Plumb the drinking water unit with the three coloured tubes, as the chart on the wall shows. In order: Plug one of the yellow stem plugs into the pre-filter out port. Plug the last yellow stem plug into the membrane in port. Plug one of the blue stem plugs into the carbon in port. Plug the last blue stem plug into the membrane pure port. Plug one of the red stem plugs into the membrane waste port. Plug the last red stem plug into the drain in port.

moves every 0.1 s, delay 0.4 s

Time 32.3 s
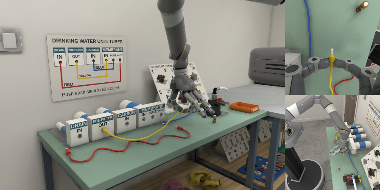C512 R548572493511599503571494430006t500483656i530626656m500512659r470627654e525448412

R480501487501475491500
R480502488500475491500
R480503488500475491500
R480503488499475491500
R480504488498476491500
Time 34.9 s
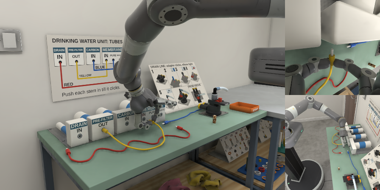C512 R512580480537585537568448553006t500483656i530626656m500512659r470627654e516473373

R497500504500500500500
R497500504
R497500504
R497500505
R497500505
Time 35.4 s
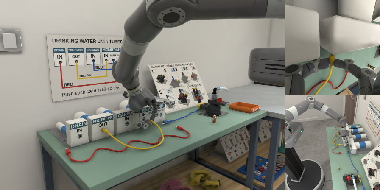C512 R510580482537586536567449553006t500483656i530626656m500512659r470627654e516473377

R496500504
R496500504
R497500505
R496499506
R496499506
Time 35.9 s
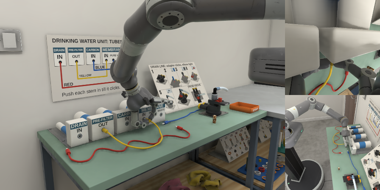C512 R508580485537586536567448553006t500483656i530626656m500512659r470627654e516475379

R496500506
R495500507
R494499509
R493499510
R494500509
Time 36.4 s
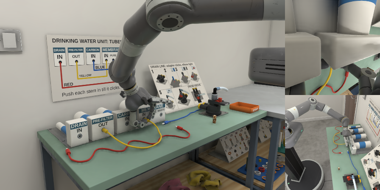C512 R507580487537586536567448553006t500483656i530626656m500512659r470627654e516475381

R500500501
hold
hold
hold
hold
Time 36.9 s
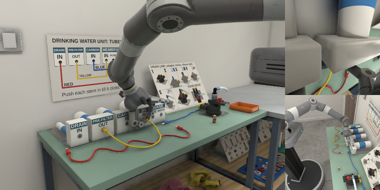C512 R506580488537586536567448553006t500483656i530626656m500512659r470627654e516476383

hold
R502500500
R503500498
hold
hold
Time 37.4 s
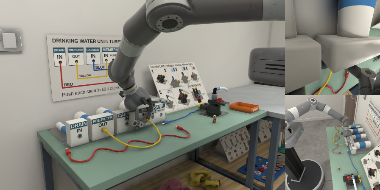C512 R506580488537586536567448553006t500483656i530626656m500512659r470627654e516476382

R502500500t500512493m500480487r500499501
Rt500504498m500492497r500500501
R501500500t500499500m500500501
R502499499t500498500m500502500
R504495493t500497499m500503499r500500499
R507490486500502503500t500496499m500504499
R514481479501508509500t500491500i500499501m500510500r500501499
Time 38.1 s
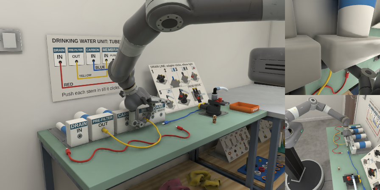C512 R506580488537586536567448553006t500482656i530626656m500512659r470627655e516476382

R521476475502514515500t500495501m500509501r500501499
R525478480502519520500m500507501
R526482486500523523500r500502498
R526485493498524524500t500500501
R525488496497525524500e514451524
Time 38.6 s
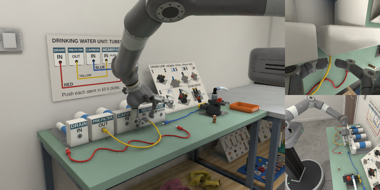C512 R509575482533588535573453549016t500477656i530626656m500517659r470623658e516468376

R524489499495526522500e516455532
R522491502493527521500e519459540
R519493506492528519500
R518494509490528517500
R515495513488529514500
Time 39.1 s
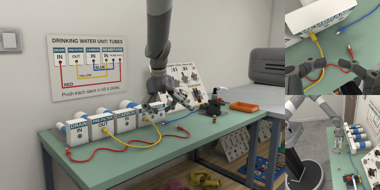C512 R522566474506596526599492510026t500474657i530625657m500523660r470623659e522440377

R512497517487530511500
R508499521486530508500
R505500524486530505500
R503502527486529502500e505513532
R501504530486528500500
